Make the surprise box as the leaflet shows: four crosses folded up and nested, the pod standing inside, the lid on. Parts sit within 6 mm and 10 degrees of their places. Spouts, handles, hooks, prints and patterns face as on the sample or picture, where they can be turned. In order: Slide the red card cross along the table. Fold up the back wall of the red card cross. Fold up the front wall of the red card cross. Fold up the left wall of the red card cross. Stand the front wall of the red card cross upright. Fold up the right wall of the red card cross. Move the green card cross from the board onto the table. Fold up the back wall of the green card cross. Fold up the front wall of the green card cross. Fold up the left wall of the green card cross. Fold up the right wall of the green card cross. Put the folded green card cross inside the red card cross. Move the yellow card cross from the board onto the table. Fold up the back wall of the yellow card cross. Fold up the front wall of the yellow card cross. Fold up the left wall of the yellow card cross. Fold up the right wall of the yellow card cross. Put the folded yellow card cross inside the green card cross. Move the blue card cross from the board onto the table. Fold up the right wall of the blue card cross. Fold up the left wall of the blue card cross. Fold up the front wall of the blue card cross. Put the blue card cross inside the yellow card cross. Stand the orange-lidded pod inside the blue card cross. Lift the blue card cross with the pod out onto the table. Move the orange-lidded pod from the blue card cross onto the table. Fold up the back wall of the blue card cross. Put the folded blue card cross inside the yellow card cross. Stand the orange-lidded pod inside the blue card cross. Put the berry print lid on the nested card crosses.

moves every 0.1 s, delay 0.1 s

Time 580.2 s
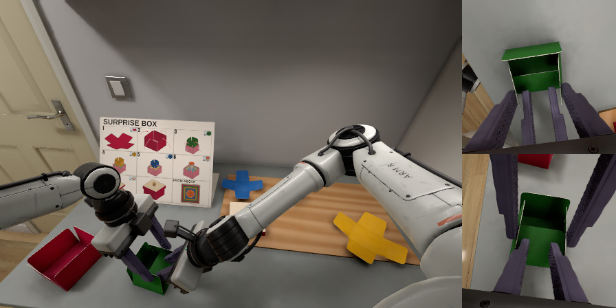C534 R461627310439578517526500596030e567546329 L456624311523597494526500596068e402539253

R535475491499500495500e527474496 Le501500500
R529482492498500494500
R525491495497501493540 L501499500
R535495502494505492540 L500494500
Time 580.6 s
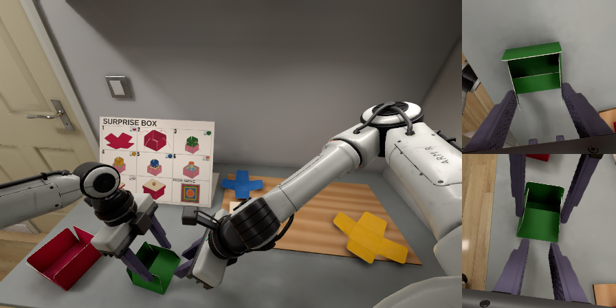C534 R475617306445582515527500596030e576537327 L456623311523597494526500596069e402538253

R549497510491511492540 L500487500
R555499518488517494540 L501475500500500500509
R556502524487521495540 L498465500
R556504527488523496527e553505464 L487461501500501500500e496480495
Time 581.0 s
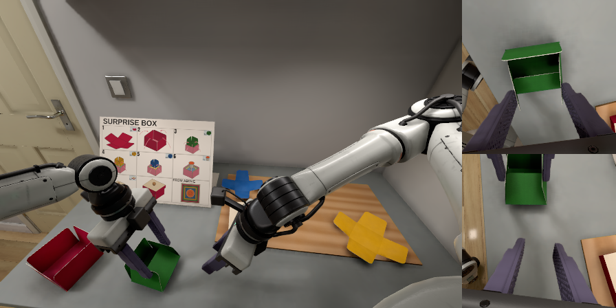C534 R496615312456589512546511588065e599535316 L456615311523597494526499596069e401533252

R556504528488524496500e547507462 L476463502499502500500e493481490
R556504528489524496500 L463475503500502500500e490490489
R557504527489524496500 L453490504500503500500e489500490
R558503525490524495500 L448498504499503500500e490503490
